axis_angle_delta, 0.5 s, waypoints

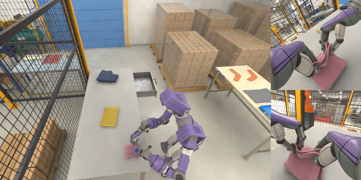R 483 37 882, 11 52 -84, 97 13 21, 2, tips 15 39 123, 22 55 125, 4 57 124, -13 52 122. L 481 109 884, 3 -26 -96, -83 54 -17, 2, tips 16 -40 123, 19 -56 124, 4 -56 124, -13 -53 122. Base. Camera 557 722 2262, -8 -73 -68, -99 11 1

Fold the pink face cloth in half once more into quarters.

right position: 1.7 0.0 -1.3; rotation: -0.23 0.97 0.06 10.0; gripper: 0.0; thumb: 0.4 2.8 -1.4; index: -0.2 -1.6 -0.7; middle: 0.0 -0.8 -0.3; ring: 0.0 0.1 0.0
left position: 1.7 0.1 -1.4; rotation: 0.31 0.77 0.56 12.0; gripper: 0.0; thumb: 0.4 -2.8 -1.4; index: 0.1 1.5 -0.7; middle: 0.1 0.7 -0.3; ring: 0.0 -0.1 0.0
